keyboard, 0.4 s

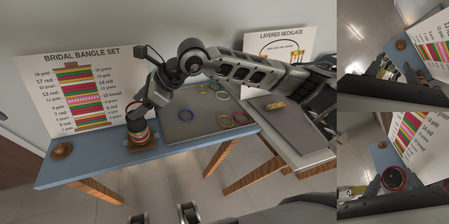R -97 272 267, -70 71 0, 0 0 100, 67. L -410 225 162, 0 100 0, 56 0 83, 60. Base. Head -11 48. Camera 452, 0 75 67, 100 0 0

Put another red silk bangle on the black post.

R> a9 f1 s8 x5
